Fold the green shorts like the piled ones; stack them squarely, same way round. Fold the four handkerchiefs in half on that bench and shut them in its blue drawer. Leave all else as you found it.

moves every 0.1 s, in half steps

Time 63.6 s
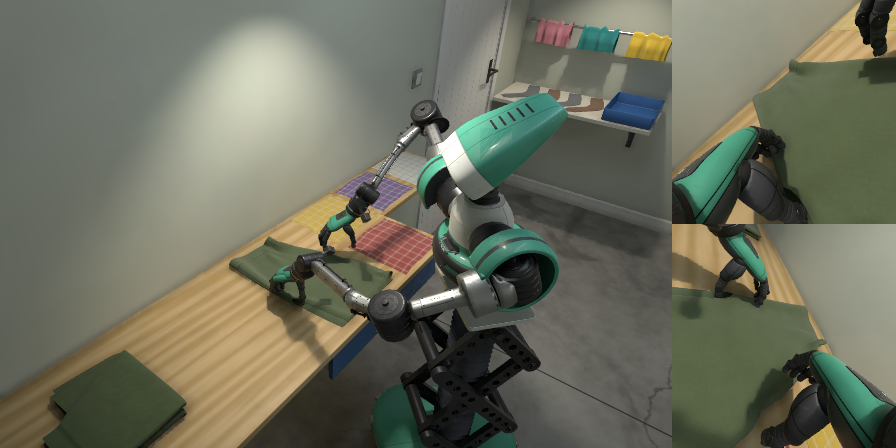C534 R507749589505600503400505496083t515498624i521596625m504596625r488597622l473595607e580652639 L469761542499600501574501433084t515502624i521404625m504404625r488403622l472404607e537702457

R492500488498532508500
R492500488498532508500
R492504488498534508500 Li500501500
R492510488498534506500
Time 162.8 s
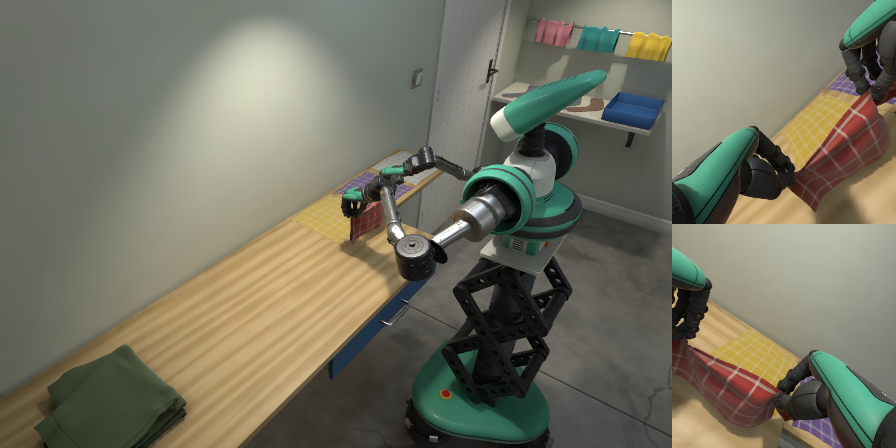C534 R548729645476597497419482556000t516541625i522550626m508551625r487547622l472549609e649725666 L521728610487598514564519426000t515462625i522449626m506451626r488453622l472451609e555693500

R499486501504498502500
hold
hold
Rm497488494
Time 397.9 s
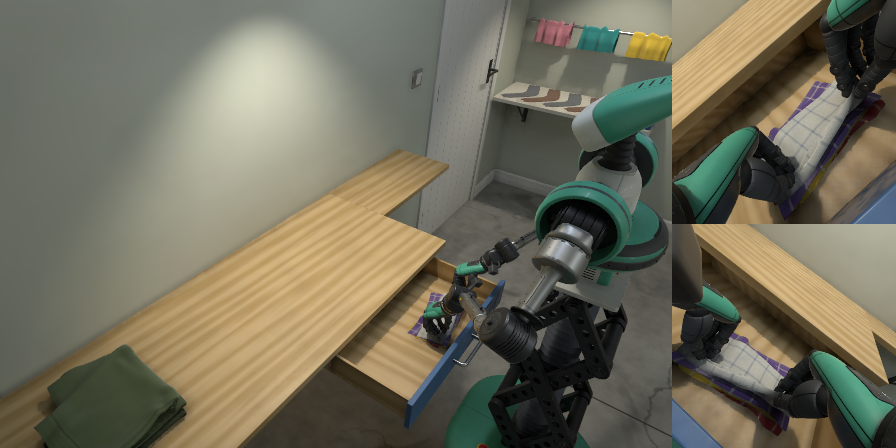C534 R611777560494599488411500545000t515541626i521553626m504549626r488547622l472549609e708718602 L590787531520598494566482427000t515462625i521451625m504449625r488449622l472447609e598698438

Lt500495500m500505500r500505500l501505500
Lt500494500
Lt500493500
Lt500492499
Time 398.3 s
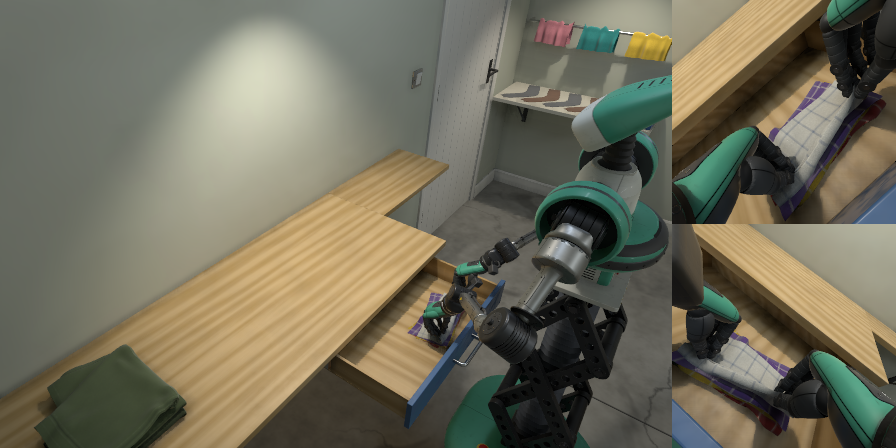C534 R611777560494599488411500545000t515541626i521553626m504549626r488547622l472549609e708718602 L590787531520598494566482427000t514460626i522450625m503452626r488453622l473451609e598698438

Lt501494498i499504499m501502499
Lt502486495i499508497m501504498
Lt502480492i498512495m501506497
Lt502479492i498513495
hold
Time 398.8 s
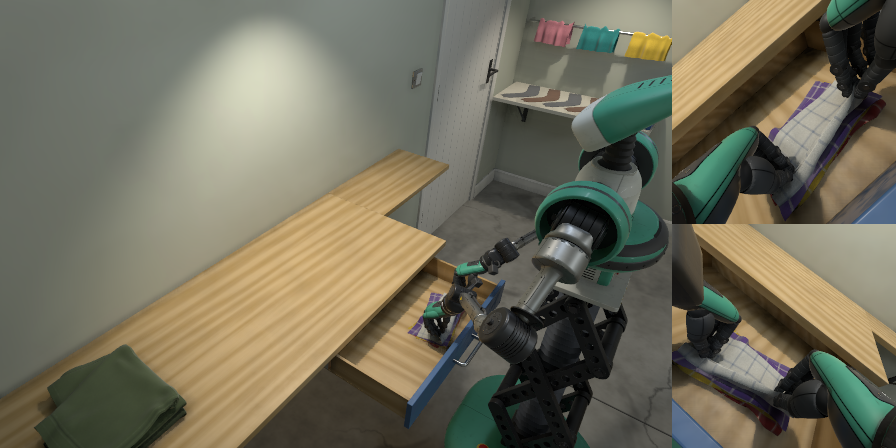C534 R611777560494599488411500545000t515541626i521553626m504549626r488547622l472549609e708718602 L590787531520598494566482427000t514457625i520450626m504453626r488453622l473451609e598698438

L499496498501498502500
L499492498504498502500
L497488497504498502500
L497484497505498503500
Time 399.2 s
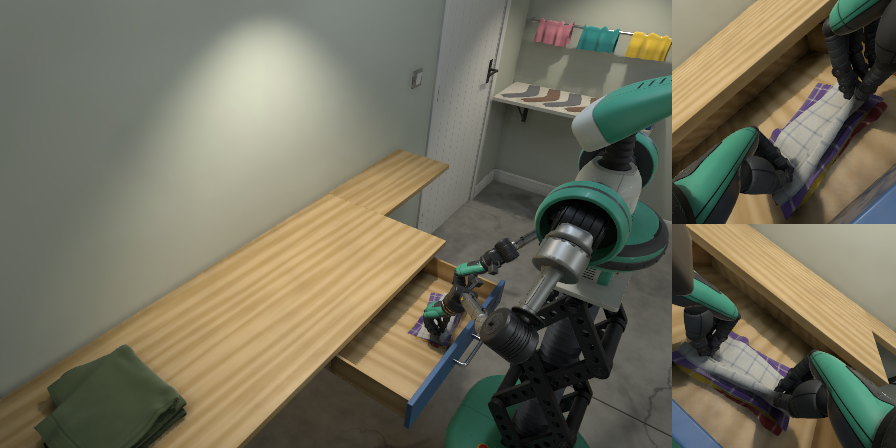C534 R611777560494599488411500545000t515541626i521553626m504549626r488547622l472549609e708718602 L590786530519598496567484428000t513458625i519451625m504453626r488453622l473451609e599697437

L497480500508498504500
L498476501509498505500
L498476501509496505500
L498476501509496505500t502499499i502499500m500497499r500496500l500496500
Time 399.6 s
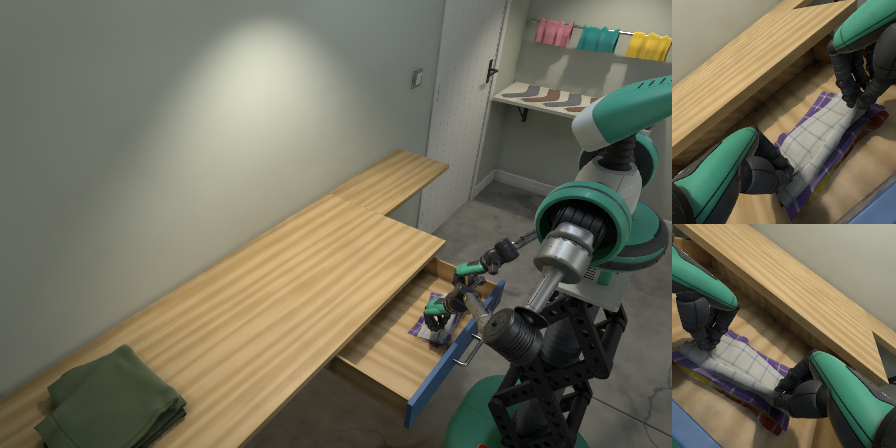C534 R611777560494599488411500545000t515541626i521553626m504549626r488547622l472549609e708718602 L589782530516599501569490428000t513458625i519451625m504453626r488453622l473451609e599695434

L497478500507498505500
L498482501507498505500
L498486501505498503500t502486495i499508497m501503499
L500490500504498502500t502489497i499507498m500502499
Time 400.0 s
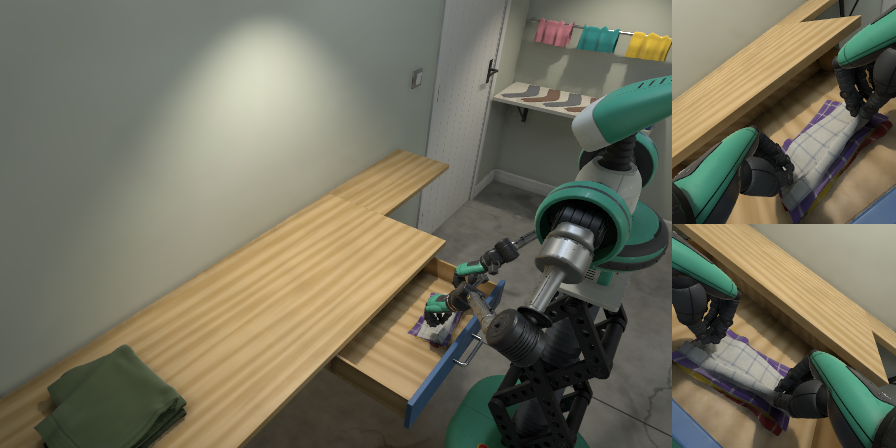C534 R611777560494599488411500545000t515541626i521553626m504549626r488547622l472549609e708718602 L589777531512599507571496429000t514457624i521448626m504450625r488449622l473447609e600693432

Lt501495499i499504499m500501500
Lt501498500i500503499
Lt501499499i500502499m501500500
hold
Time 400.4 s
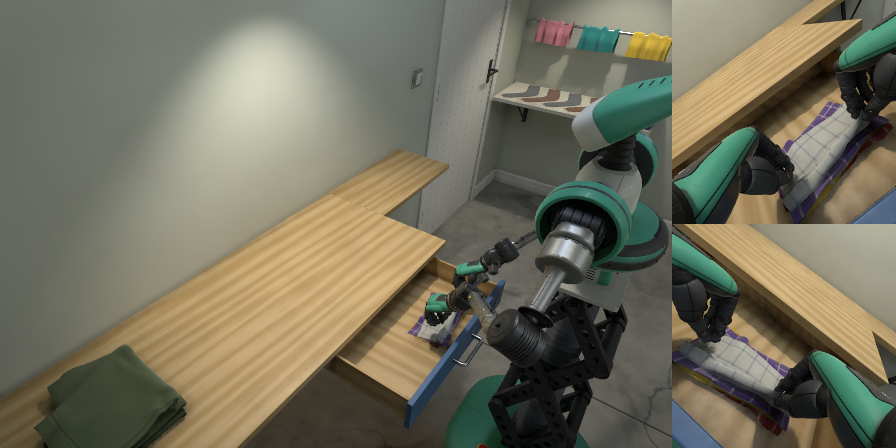C534 R611777560494599488411500545000t515541626i521553626m504549626r488547622l472549609e708718602 L589777531512599508571497430000t514457625i521448626m504450625r488449622l473447609e600692432

Lm500501499
Lt501495498i500503499
Lt501495499
L503500497t500502500i500497500m500495501r500495500l499495501
L507500496499498498500t500513501i500485502m500486501r500486501l499489501
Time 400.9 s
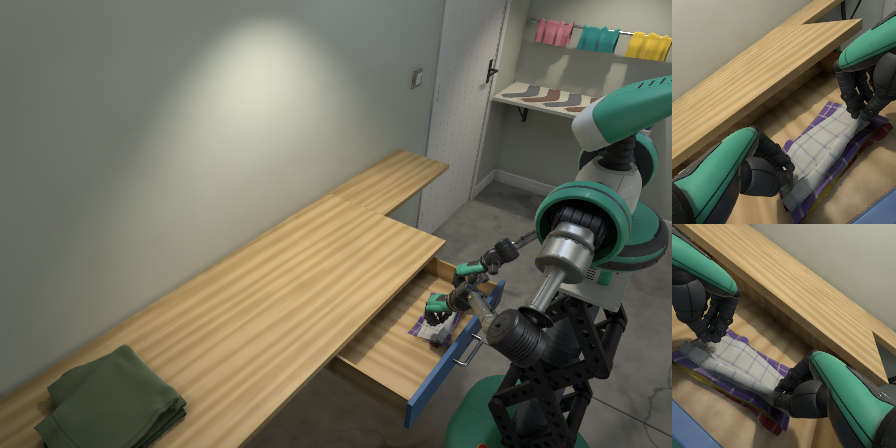C534 R611777560494599488411500545000t515541626i521553626m504549626r488547622l472549609e708718602 L589777531512599508571497430000t514457624i522448626m504449625r488448622l473446609e600692431

L511500494497494500500t500520500i500486500m500482501r500482501l499486500
L513502494497492500500t500518500i499485499m500487499r500488499l500488499
L515504493497492500500m500491500r500491499l501492499
L512506495499492498500t501504500m500495500l501493500
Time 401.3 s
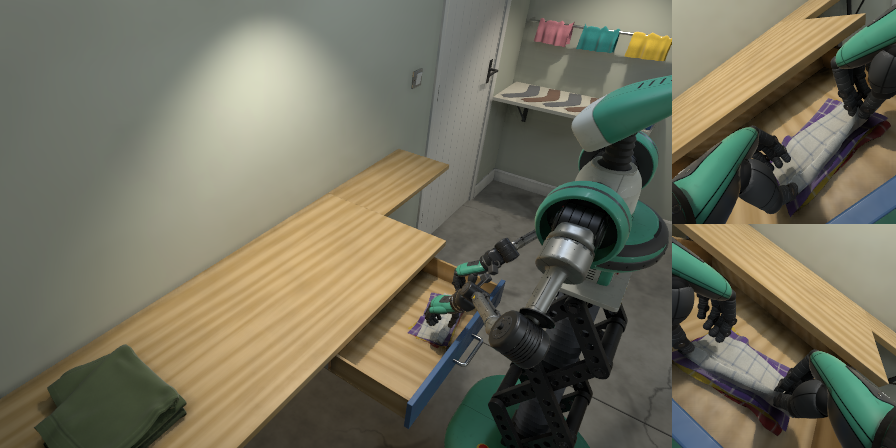C534 R611777560494599488411500545000t515541626i521553626m504549626r488547622l472549609e708718602 L591777529512599507574496433031t514477624i521431625m504431625r487431622l472431609e601693431

L509512498499492498500r500497500l500495500
L503516500
L501522502500496500500
L501528502
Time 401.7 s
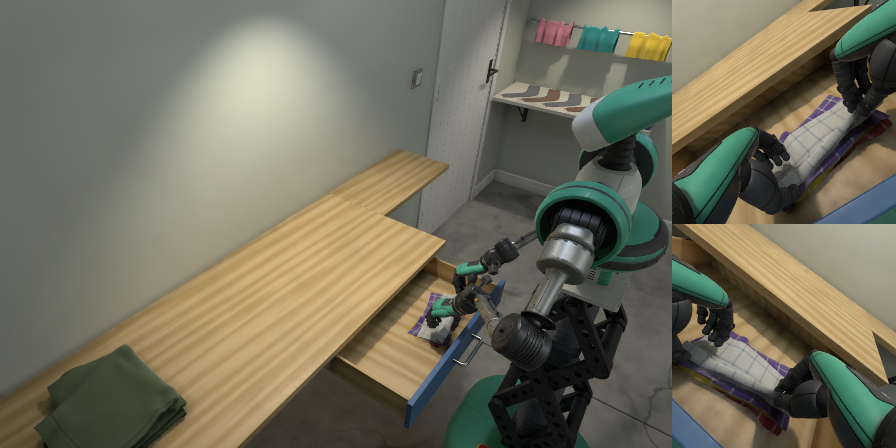C534 R611777560494599488411500545000t515541626i521553626m504549626r488547622l472549609e708718602 L592781529512599507577495436035t515478624i521429625m504428626r487428622l472426609e603696432

L501530502
L500528500
L500524500501500502500
L502522499
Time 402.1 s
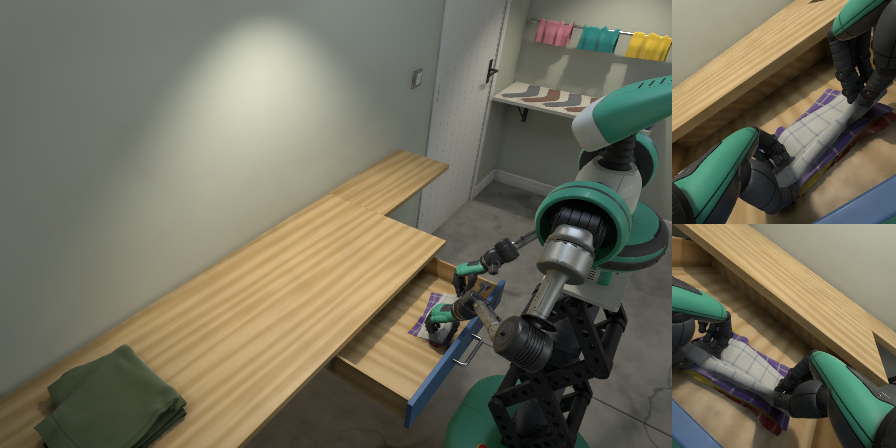C534 R611777560494599488411500545000t515541626i521553626m504549626r488547622l472549609e708718602 L592786529512599507577495437035t515478624i521429625m504428626r487428622l472426609e605699433

L502516499
L500510500
hold
L500502500
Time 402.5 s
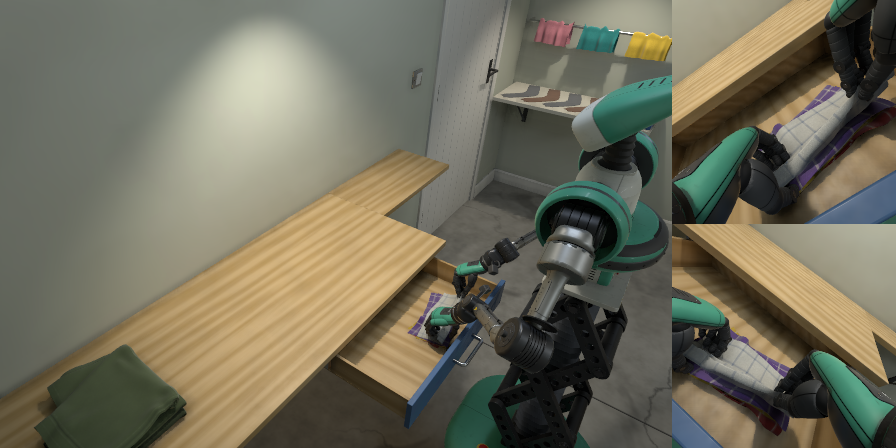C534 R611777560494599488411500545000t515541626i521553626m504549626r488547622l472549609e708718602 L592789529512599507577496437035t515478624i521429625m504428626r487428622l472426609e606700434

hold
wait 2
Lt500494500i500505500m500506500r500505500l500505500
hold
L498500501t500494500i500505500m500506500r500505500l500505500
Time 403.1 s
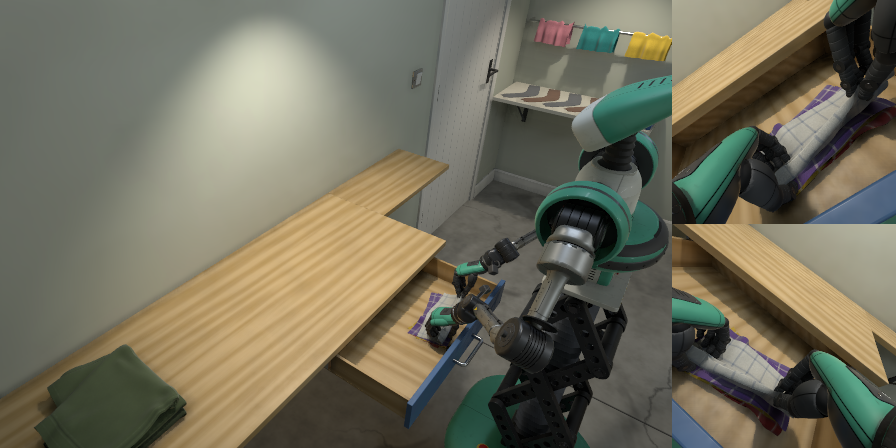C534 R611777560494599488411500545000t515541626i521553626m504549626r488547622l472549609e708718602 L592789529512599507577496437025t515473625i521433625m504433626r487432622l472430609e606700434

Lt500495500i500505500m500506500r500505500l500505500
Lt500496500i500505500m500506500r500505500l500505500
Lt500496500i500505500m500506500r500505500l500505500
Lt499495500i500505500m500506500r500505500l500505500
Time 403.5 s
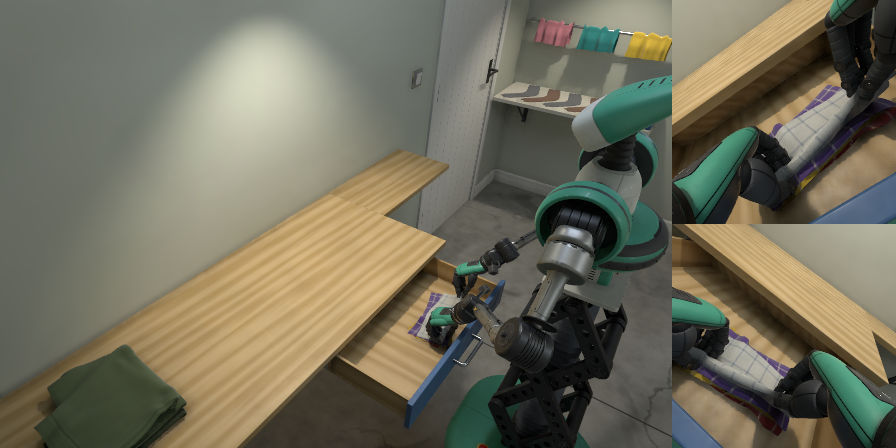C534 R611777560494599488411500545000t515541626i521553626m504549626r488547622l472549609e708718602 L592789530512599507577496437015t516469625i521438625m504440626r487438622l472435609e606701434

Lt499495500i500505500m500506500r500505500l500505500
Lt500495500i500505500m500506500r500505500l500506500
Lt500494500i500506500m500506500r500505500l500506500
Lt500494500i500506500m500506500r500505500l500506500
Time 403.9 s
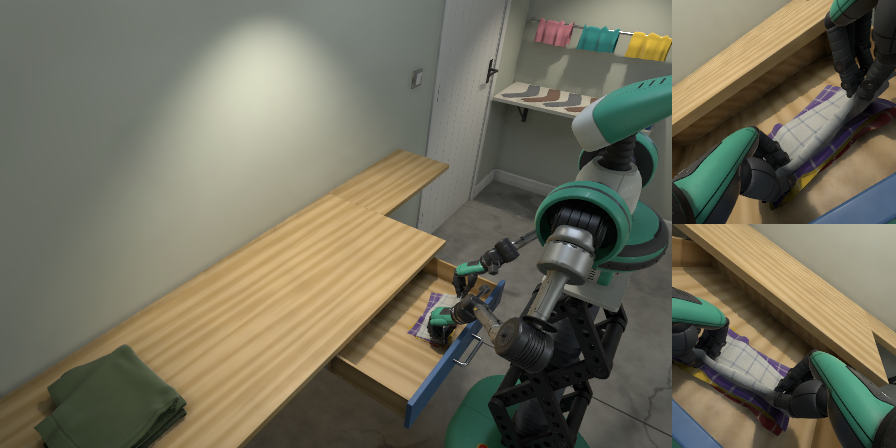C534 R611777560494599488411500545000t515541626i521553626m504549626r488547622l472549609e708718602 L592789530512599507577496437001t515463625i521445626m504448626r487445622l472443609e606701434

Lt500494499i500506499m500506499r500505500l501506500
Lt500492500i500507499r500505500l501506500
Lt500494499i500504499m500503498r500506500l500505500
Lt501484494i499509497m501506497
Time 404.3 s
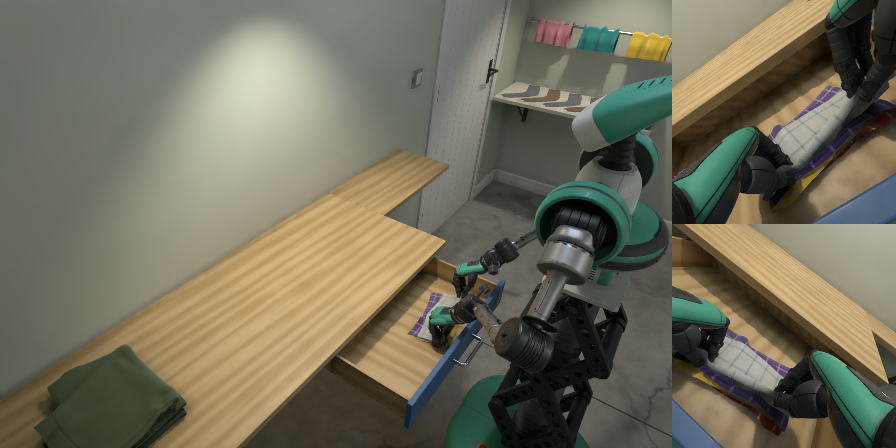C534 R611777560494599488411500545000t515541626i521553626m504549626r488547622l472549609e708718602 L592789530512599508577496437000t515462626i521447626m504449626r487451622l472450610e606701434

Lt502473488i498515494m501510495
Lt504467484i498519492m501512495
hold
Lm502510495
